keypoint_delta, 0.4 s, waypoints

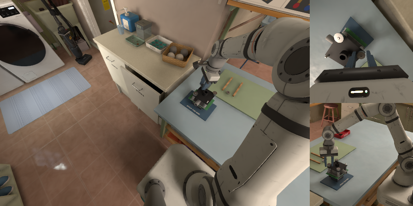R 281 497 433, 0 100 0, -5 0 100, 30. Base. Camera 626, 0 85 53, 100 0 0

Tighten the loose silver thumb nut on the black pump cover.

R500500500540500522460500475 B500500500
